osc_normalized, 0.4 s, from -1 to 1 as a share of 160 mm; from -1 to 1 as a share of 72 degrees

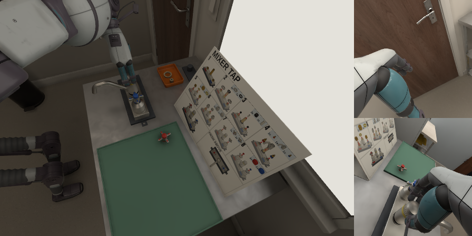R 727 -98 143, 0 1 -100, -16 -99 -1, 35, tips 20 30 153, 34 84 155, 9 85 155. L 706 475 203, 0 0 -100, -100 0 0, 119, tips 22 14 152, 30 -130 154, 6 -130 154. Base. Camera 691 -611 618, 23 47 -85, 91 -41 2

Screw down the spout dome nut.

[-0.005, 0.003, -0.002, -0.001, -0.004, 0.657, 0.27, 0.003, -0.033, 0.001, 0.001, 0.035, 0.002, 0.000, 0.031, 0.003, 0.000, 0.000, 0.000, 0.000, 0.000, 0.000, -1.00, 0.000, 0.000, 0.000, 0.000, 0.000, 0.000, 0.000, 0.000, 0.000, 0.000, 0.000, 0.000]
